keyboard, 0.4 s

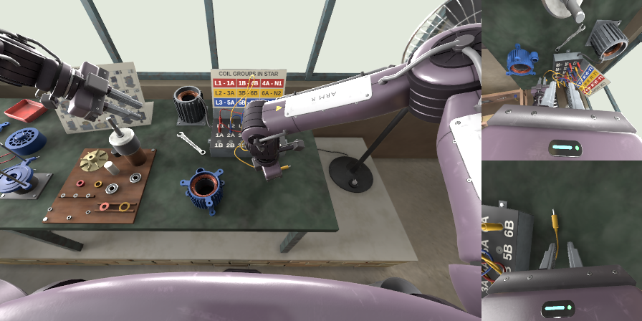R 104 569 356, 23 95 20, 25 14 -96, 23. L -265 340 393, 62 74 26, -6 -28 96, 23. Base. Head 2 55. Camera 590, 0 82 58, 100 0 0

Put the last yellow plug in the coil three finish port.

R> d12 r18 w7 i4 q9 l14
